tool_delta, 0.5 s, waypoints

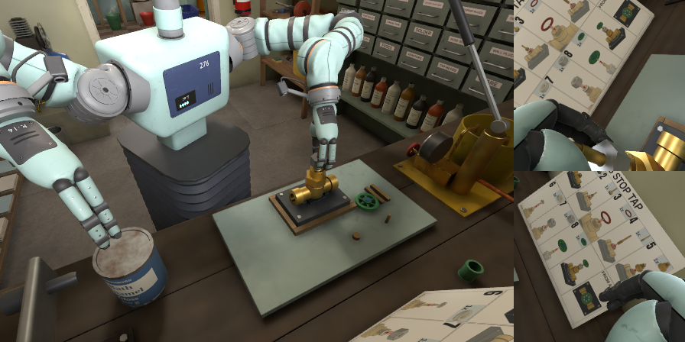R -200 238 207, 0 100 0, 77 0 -63, 81, tips 13 -10 103, 18 89 104, 3 90 105. L 126 369 459, 0 100 1, -17 -1 98, 25, tips 13 -20 104, 21 -58 105, 6 -58 105. Base. Camera 533, -1 66 75, 100 2 0

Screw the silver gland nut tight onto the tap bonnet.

R499499500500500500500 L501499501500500624485t502485496i499508498m500508497 B500500500
